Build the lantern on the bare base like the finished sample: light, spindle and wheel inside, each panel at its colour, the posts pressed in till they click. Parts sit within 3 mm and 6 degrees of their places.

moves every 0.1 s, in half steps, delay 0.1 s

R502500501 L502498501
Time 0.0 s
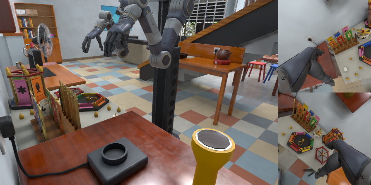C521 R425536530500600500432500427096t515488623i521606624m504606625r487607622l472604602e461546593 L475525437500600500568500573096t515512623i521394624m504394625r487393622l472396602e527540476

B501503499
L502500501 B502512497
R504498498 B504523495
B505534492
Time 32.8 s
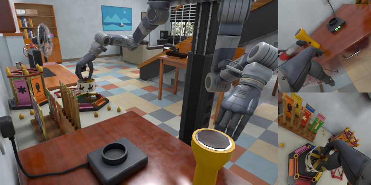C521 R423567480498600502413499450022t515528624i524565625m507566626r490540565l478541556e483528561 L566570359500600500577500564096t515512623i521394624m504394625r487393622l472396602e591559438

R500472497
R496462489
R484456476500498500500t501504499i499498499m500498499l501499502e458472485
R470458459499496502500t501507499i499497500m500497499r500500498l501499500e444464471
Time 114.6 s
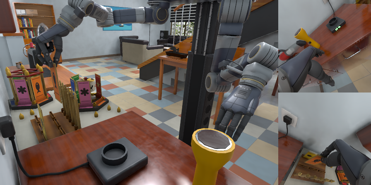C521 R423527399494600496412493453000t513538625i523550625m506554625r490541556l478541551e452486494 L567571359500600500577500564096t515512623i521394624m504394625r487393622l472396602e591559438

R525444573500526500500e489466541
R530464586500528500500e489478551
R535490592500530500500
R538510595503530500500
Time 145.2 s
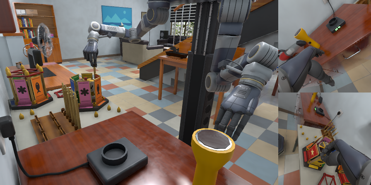C521 R430555502501600496500496400000t515544624i524552625m506551625r490541560l478541554e488515574 L566570359500600500577500564096t515512623i521394624m504394625r487393622l472396602e591559438

R501500496500500500500
R503500497
R501502498
R503506500
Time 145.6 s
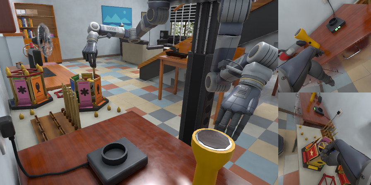C521 R430555502501600496499496400000t515544624i524552625m506551625r490541560l478541554e488515574 L566570360500600500577500564096t515512623i521394624m504394625r487393622l472396602e591559438

R503510500
R503512500
R503510500i499499500r500500501l500500501
hold
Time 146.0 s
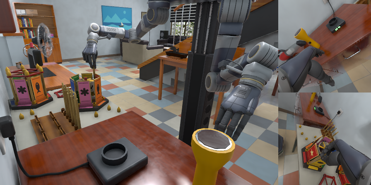C521 R430557501501600496500496400000t516544624i524550624m506551625r490541560l478541554e488516573 L567570359500600500577500564096t515512623i521394624m504394625r487393622l472396602e591559438

hold
hold
hold
Rt501504499r500500499l501500499
hold
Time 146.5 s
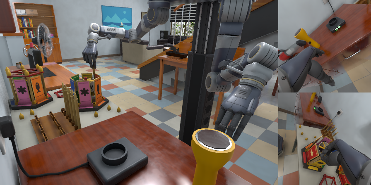C521 R430557501501600496500496400000t515544624i523550624m506550625r490541561l478541555e488516573 L567570359500600500577500564096t515512623i521394624m504394625r487393622l472396602e591559438

hold
hold
hold
hold
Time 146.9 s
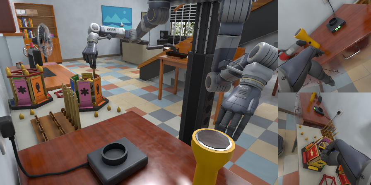C521 R430557501500600496500496400000t514544624i523550624m506550625r490541560l479541554e488516573 L567570359500600500577500564096t515512623i521394624m504394625r487393622l472396602e591559438

hold
hold
hold
hold
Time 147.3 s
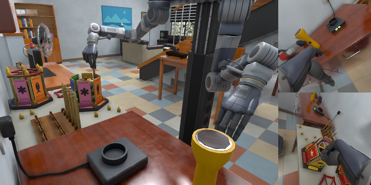C521 R430557501500600496500496400000t514544624i523550624m506550625r490541560l479541554e488516573 L567570359500600500577500564096t515512623i521394624m504394625r487393622l472396602e591559438

hold
hold
hold
hold
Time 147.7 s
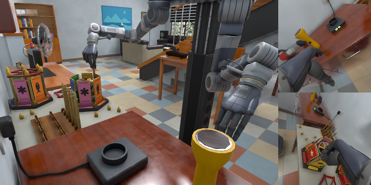C521 R430557501500600496500496400000t514544624i523550624m506550625r490541560l479541554e488516573 L567570359500600500577500564096t515512623i521394624m504394625r487393622l472396602e591559438

hold
R500506506
hold
R500504506
R502502507
